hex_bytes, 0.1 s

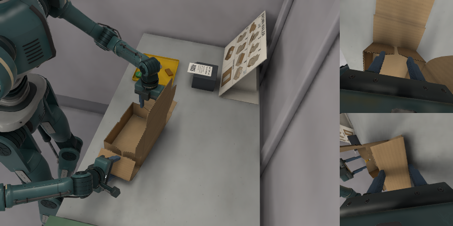R -121 970 638, 34 61 71, -24 79 -56, 59. L -7 932 915, 3 100 -1, 92 -3 -40, 56. Base. Camera 1016, 6 72 69, 100 -8 0

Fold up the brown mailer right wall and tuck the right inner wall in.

80176D7FC7848B87DB7CA7F98038007FA7E87FF759800800800
